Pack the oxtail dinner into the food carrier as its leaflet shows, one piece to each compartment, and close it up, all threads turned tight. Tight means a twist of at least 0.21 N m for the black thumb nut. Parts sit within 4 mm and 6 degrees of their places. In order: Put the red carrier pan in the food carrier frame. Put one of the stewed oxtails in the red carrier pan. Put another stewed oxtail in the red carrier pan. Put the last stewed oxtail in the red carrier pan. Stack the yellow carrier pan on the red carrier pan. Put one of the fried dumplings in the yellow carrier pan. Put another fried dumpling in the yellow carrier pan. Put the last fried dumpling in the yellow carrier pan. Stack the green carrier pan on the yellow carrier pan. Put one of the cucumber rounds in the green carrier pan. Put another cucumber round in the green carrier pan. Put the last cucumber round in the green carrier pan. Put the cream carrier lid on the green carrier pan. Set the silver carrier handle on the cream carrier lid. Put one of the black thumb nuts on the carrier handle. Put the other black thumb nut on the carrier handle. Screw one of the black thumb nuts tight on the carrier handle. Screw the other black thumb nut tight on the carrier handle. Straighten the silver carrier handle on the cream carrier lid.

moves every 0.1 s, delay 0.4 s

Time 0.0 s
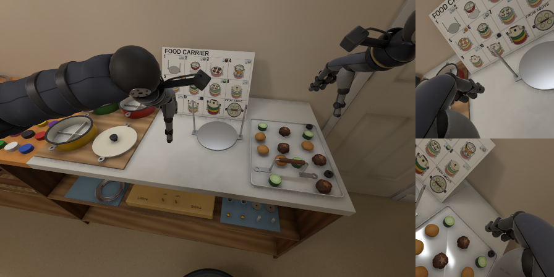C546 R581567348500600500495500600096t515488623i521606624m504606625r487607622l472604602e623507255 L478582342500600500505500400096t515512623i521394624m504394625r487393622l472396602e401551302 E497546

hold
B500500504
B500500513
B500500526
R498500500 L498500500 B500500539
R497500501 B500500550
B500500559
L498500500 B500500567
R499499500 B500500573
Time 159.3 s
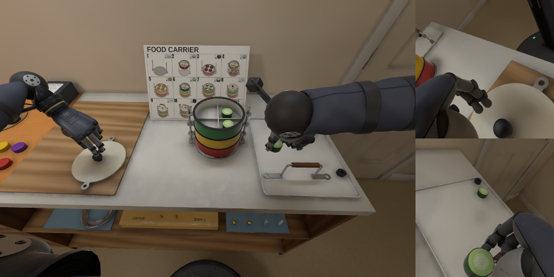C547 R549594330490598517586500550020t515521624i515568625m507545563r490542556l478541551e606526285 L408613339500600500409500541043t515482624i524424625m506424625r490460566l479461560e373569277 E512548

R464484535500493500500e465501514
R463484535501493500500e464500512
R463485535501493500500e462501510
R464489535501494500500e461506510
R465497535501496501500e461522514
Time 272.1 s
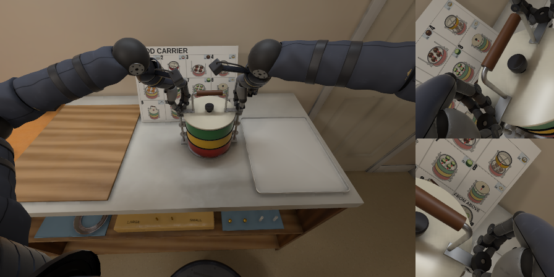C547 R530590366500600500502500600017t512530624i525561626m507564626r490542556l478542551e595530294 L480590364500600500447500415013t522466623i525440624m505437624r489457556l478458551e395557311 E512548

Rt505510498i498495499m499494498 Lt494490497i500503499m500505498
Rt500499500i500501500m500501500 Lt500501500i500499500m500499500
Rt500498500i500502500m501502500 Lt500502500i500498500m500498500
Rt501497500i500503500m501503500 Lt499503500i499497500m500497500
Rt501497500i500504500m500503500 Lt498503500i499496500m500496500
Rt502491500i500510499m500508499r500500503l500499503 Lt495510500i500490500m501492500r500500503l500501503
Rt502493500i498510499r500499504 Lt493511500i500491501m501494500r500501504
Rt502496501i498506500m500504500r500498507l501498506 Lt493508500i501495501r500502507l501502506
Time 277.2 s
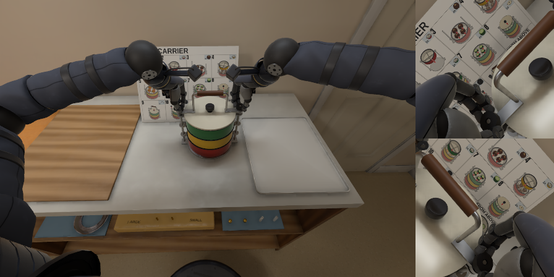C547 R530590366499600500474500597016t505531623i524560625m508565625r490540559l479541553e601534292 L479590365499600500473500404016t524469624i524435626m506441624r490460559l478460553e400557314 E512548

Rt513523491i499496498m498483493r499501499
R506500501 Lt483479492i498516495r500498499
Rt499520493i499494498m498482492r500501499 Lt482477491i498518494m501504498
Rt495516493i499492497m499486494 Lt484476490m501506497
R504499497r500501500 L502499495t486477490i497520493m501509496
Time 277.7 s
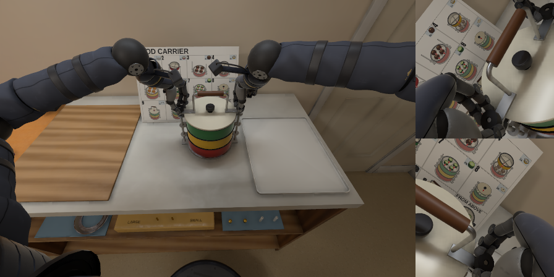C547 R529590366499600500502500600013t519534623i523558624m507566626r490542556l478542551e595530293 L479591365500600500448500414014t526468624i524434626m505443624r490458557l478458551e395558310 E512548

Rt494510496i499490497m500490496 Lt486478490
Rt493506498i499492498m500492497 Lt486478491
Rt494504499i499493498m500493498 Lt489481493i497517495m500508497
R504499494500496500500t493500500i499497498m500497498r500500501l500499501 L504499497500497501500t508496500i498507499m500501500
R505499492500491499500t491487503i500506500m501505500r500499502 L506498501500491501500t512510504i500496501m499495502
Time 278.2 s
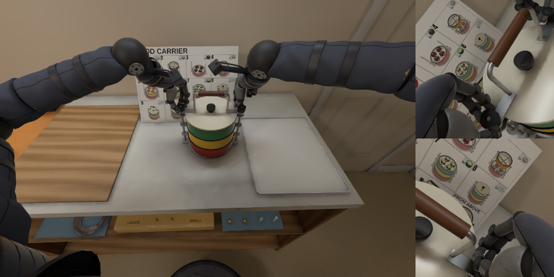C548 R529591366499600500503500600000t525548619i523557624m505558623r490543556l478542551e595530293 L480591365500600500448501414016t521467624i525433626m505440625r490457556l478458551e395558310 E512548

R504499492500481499500t491476505i501513501m501512501r500498505l501497505e514504493 L506499501499481500500t512510503i500495500m500494501
R504500494499471500500t491473505i501513501m501513501r500498508l501498507e518509492 L505499497499471500500t512510503i500494500m499493501
R506500496499466500500t491473504m500509501 L505499496500466501500t512508502i500494500m500494500
R507502498500464500500t490475502r500499505 L506500497500465501500t510513502i500495500m500491500r500502504l500501503e523494517
R504500499500464501500t495489500r500500502l500500502 L507500498500465500500t513513502i499498500r500501503e526494518
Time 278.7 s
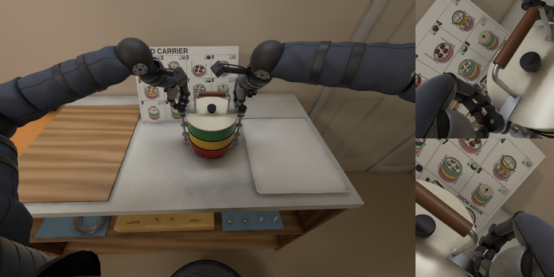C548 R529590365500600500493500600000t523546619i523561624m506561624r490542558l478541552e596530292 L480590366500600500456500410010t506463621i525435626m505441624r490457556l478458551e397558311 E512548

R502500500500466501500t500502500r500500501l500500501 L506499499500465500500t514510501m501495500r500502507l501502506e529496518
R501500501500477501500t502507500 L502500500500475501500t511503501m501498501r500501504e521498513
R500501501500490501500t503507500 L499501501500489501500t502500500i500501500r500500504l500500503
R498500499 L498500500t495497500r500500502l500500502
L498499499t494496500r500500502
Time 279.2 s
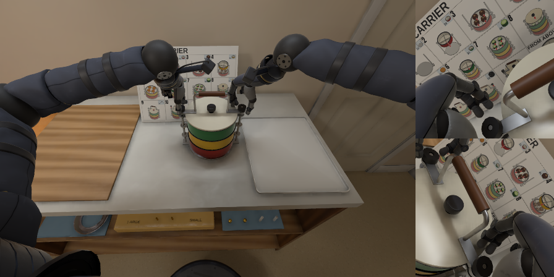C547 R530590365501600499436501577043t512514624i524572625m506572625r490540566l478539560e603538291 L481590366500600500515500401038t516481624i524427626m505430625r490458559l478460554e405556319 E512548

L499499499500499500500t495497500
L501500500t497497500r500501501l501500501
Lr500501501
R500501501 Lt498497499l500500501
Lt498496499
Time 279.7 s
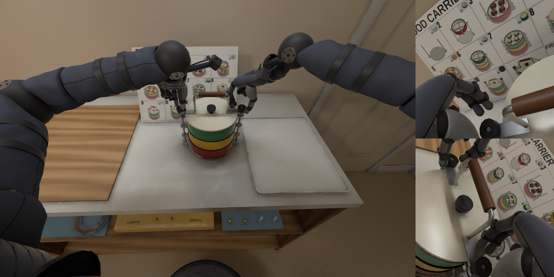C547 R530590365500600499425500566036t515521624i524572625m506572625r490540566l478539560e604543292 L481590366500600500531500405037t517481625i524428626m506428626r490459564l478461559e411555322 E512548

R500500500
hold
Lt498496499
Rt500505500i500494500m500493500 Lt499498500i500507500m500507500
Rt500510500i500489500m500488500 Lt500499500m500511500
Rt500503500i500494500m500495500 Li500507500m500506500
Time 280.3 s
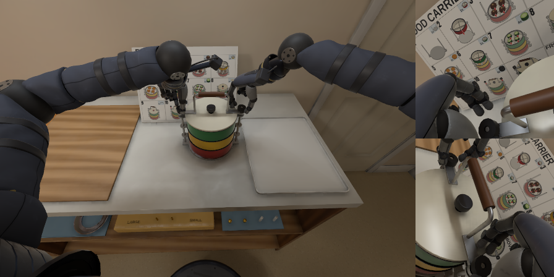C547 R530590365500600499425500567035t515522624i524572625m506572625r490540566l478539560e603543292 L481590366500600500531500405036t515480625i524428626m506428626r490460566l478461560e411555322 E512548

Rt501512497i499499499m500498498r500500498l501500499 Li500504500m500503500
Rt502526491i498494497m499493495r500500497l501500497 Lt500489498i499505498m500502498l500500499
Rt505540482i498486494m499486492r500500497 Lt501475493i498511496m500509495r500500498l501500497
Rr500500497l501500497 Lt503461485i497516493m499516492r500500497
Rt505540482i498485495m500481492r500500497 Lt504458481i498516493m499516492l501500497
R497499502500506500500r500500497l501501498 L497499503500506500500t504458481i498515493m499517491r500500497l501500498
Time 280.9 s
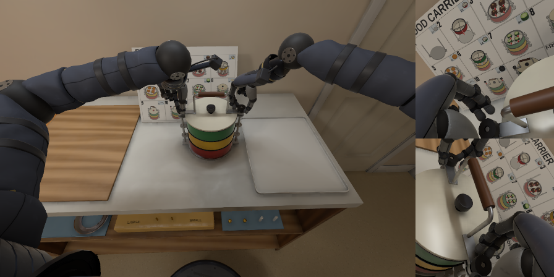C547 R530590365500600499425500567024t515525624i524564625m506564625r490540566l479539559e603543292 L481590366500600500531500405029t516480625i524436626m506437626r490460566l478461560e411555322 E512548

R497499502500521499500r500500497l500500498 L497499503500521500500i497515494m499517492r500500497l500500498
R497500502500534499500t506540481m497481491l500500498 L497499503500533499500r500500497l500500498
R498500502500539500500t508539482i498487495r500501497l500500498 L497500503501538499500t500462483i497514494m501514493r500500497l500500498
R499500503500540500500t511537483i499490496l500501498 L496500503501539500500t497466486m504511494l500499498
R501500504500540499500t507532485e479478504 L496499503500539500500t492471489i499513495m503510495r499499498l500499498e477501483
